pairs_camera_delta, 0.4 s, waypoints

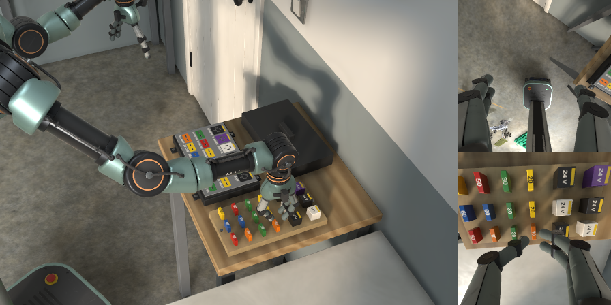R 124 160 1511, 4 69 72, 93 -30 23, 16, tips 0 -17 146, 12 16 146, -12 16 146. L -305 -336 1807, -1 70 71, 75 48 -46, 126, tips 0 75 145, 12 -74 147, -12 -74 147. Base. Camera 1243, 1 -70 -71

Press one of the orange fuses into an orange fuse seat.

R: position x=+1 y=+25 z=+26 rotation rx=+0.0 ry=+0.1 rz=-0.1 thumb thumb_x=+0 thumb_y=+0 thumb_z=-1 index index_x=+0 index_y=+0 index_z=+0 middle middle_x=+0 middle_y=+0 middle_z=+0 | L: position x=+0 y=+0 z=+0 rotation rx=+0.0 ry=+0.1 rz=-0.1 | base forward=+0 left=+0 turn_left=+0.0
